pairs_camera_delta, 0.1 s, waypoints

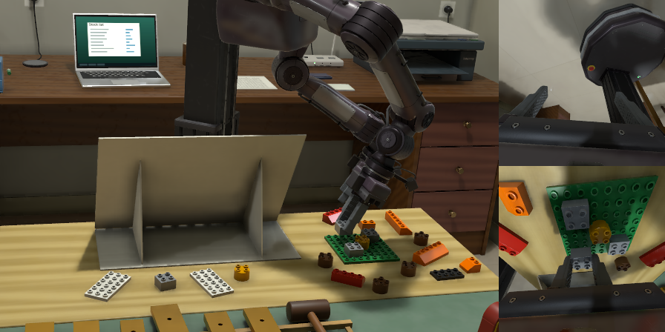R 213 127 1677, -49 85 19, 24 35 -91, 30. L 280 80 2249, -55 78 28, -16 23 -96, 110. Base. Camera 1472, 6 -94 -34

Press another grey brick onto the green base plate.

R: position x=-1 y=+17 z=+7 rotation rx=+0.0 ry=+0.1 rz=-0.2 grip=-30 | L: position x=+0 y=+0 z=+0 rotation rx=-0.1 ry=+0.5 rz=+0.0 | base forward=+0 left=+0 turn_left=+0.0
